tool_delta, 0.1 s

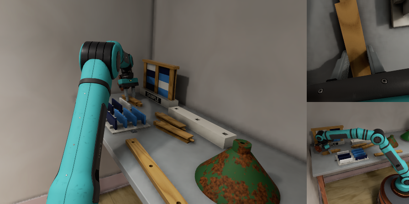R -120 353 1172, 18 95 -25, -82 0 -58, 34. Base. Camera 371, 1 30 95, 100 -5 0

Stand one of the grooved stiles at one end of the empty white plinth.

R508500482501499501490 B500500500
